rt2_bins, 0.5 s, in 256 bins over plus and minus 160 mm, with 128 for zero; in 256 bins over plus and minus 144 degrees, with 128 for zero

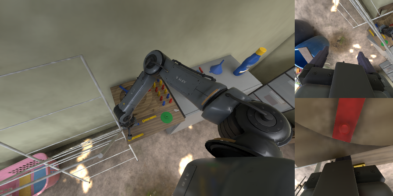R 415 -160 15, 7 -6 -100, -61 -79 0, 5. L 320 250 554, 0 0 -100, 0 -100 0, 94. Base. Head -55 62. Camera 197 -53 836, 27 -39 -88, -82 -58 0

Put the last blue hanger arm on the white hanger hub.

0 124 127 186 128 128 125 255 128 128 128 128 128 128 0 128 128 128 128 128
